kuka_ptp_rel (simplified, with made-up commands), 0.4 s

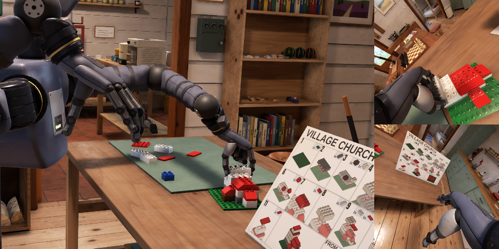R joints 101 105 -56 112 -81 96 -170, 330 -501 1109, 0 0 -100, 100 0 0, 96, tips 15 -12 123, 21 106 124, 4 106 125, -13 107 122, -28 104 102. L joints 94 33 -101 96 55 -75 85, 623 141 868, 0 -1 -100, -97 -26 0, 35, tips 15 -17 124, 15 -90 126, 6 -45 62, -10 -43 56, -22 -42 51. Torso joints 593. Base. Camera 485 -1348 1295, -1 98 -19, 100 2 5

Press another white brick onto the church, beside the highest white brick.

R: PTP_REL {A1 -0.32, A2 0.18, A3 0.07, A4 0.08, A5 0.06, A6 -0.28, A7 -0.07}
L: PTP_REL {A1 0.21, A2 -0.33, A3 -1.12, A4 -0.22, A5 -0.04, A6 0.98, A7 0.39}
L: GRIP(19.3)
